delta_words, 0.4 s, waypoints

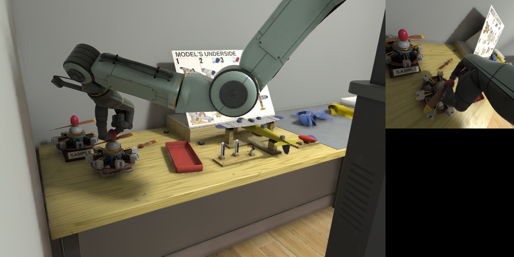R -227 296 800, -5 100 4, 38 -2 92, 9, tips 21 36 128, 24 75 130, 8 54 76, -13 52 67. Camera 1196, 1 31 95, 100 -2 0

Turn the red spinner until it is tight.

R away 1 cw 5 tipright 1 close 9t502507497i501494497m500500500r500500500
